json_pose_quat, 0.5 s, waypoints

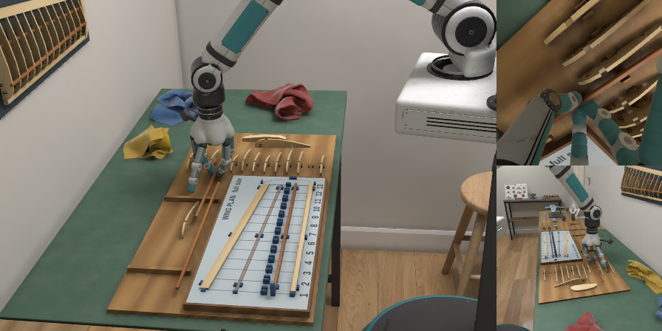R 596 203 28, 1 -6 -100, -98 -21 0, 4, tips 0 -9 147, 111 -36 130, 7 9 148, -6 9 148, -109 -35 132. Base. Camera -86 1622 840, 34 -82 -46, -93 -36 -5
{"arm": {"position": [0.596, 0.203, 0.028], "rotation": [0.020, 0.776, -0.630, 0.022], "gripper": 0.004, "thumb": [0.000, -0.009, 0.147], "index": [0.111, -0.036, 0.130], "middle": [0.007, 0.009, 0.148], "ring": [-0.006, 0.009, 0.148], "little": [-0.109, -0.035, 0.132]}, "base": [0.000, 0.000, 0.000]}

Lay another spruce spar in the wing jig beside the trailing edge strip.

{"arm": {"position": [0.596, 0.204, 0.055], "gripper": 0.000, "thumb": [0.000, 0.000, 0.142], "index": [0.112, -0.036, 0.129], "middle": [0.003, 0.003, 0.144], "ring": [-0.003, 0.004, 0.145], "little": [-0.110, -0.036, 0.131]}}
